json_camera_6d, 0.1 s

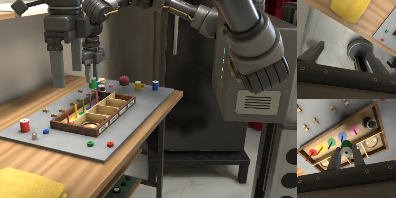R -226 -80 1320, -2 93 36, 59 -28 76, 28. L -166 -54 680, -2 93 36, 8 -35 93, 110. Camera 549, 2 -93 -36
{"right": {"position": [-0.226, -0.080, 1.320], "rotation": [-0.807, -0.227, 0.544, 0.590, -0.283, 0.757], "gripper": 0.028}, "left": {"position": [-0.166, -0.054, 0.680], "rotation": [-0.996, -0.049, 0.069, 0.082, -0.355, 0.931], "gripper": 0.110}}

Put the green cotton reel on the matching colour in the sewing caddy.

{"right": {"position": [-0.248, -0.058, 1.277], "rotation": [-0.807, -0.229, 0.544, 0.590, -0.280, 0.757], "gripper": 0.000}, "left": {"position": [-0.166, -0.054, 0.680], "rotation": [-0.996, -0.048, 0.070, 0.082, -0.355, 0.931], "gripper": 0.110}}
